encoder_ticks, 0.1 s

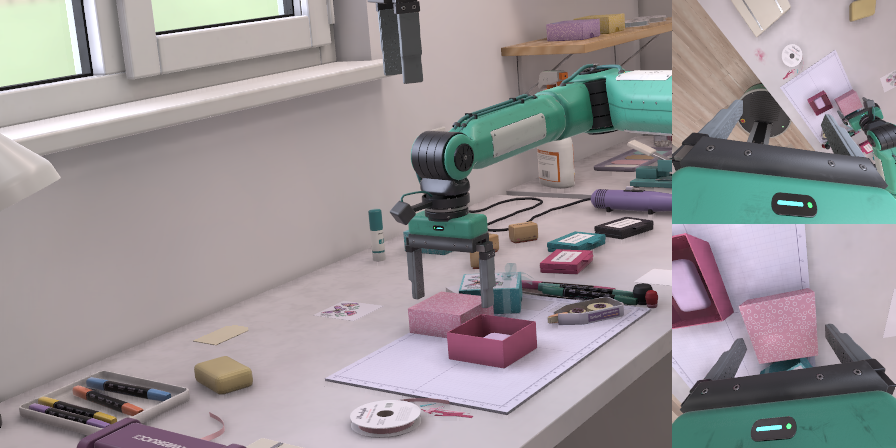R joints 74 82 -80 118 85 -85 -9, 462 -444 53, 1 0 -100, 71 -71 1, 110. L joints 131 -3 -104 60 133 -98 61, 569 -103 424, 0 0 -100, 0 -100 0, 110. Torso joints 499. Camera 786 1127 532, -10 -97 -22, -99 12 -10
2889,2976,1141,3386,3014,1077,1947,110,3541,2014,860,2727,3565,932,2737,110,499

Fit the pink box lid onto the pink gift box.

2881,2975,1138,3385,3008,1086,1947,110,3541,2013,860,2727,3565,932,2737,110,499
